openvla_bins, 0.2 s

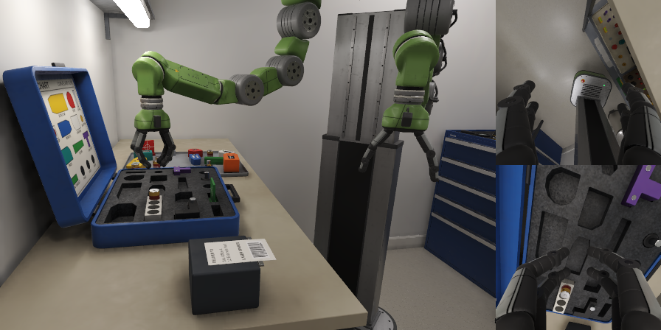R -267 -10 963, -3 97 25, 85 -10 52, 26, tips 18 -21 146, 18 21 146, -18 21 146, -18 -21 147. L 342 10 774, -3 97 26, -91 -13 39, 126, tips 18 74 147, 18 -74 147, -18 -74 147, -18 74 147. Base. Camera 1225, 3 -97 -26

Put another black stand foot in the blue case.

117 119 172 127 144 132 52 128 128 128 128 128 128 128 128 128 128 128 128 128 128 128 128 128 128 255 128 128 128 128 128 128 128 128 128 128 128 128 128 128 128
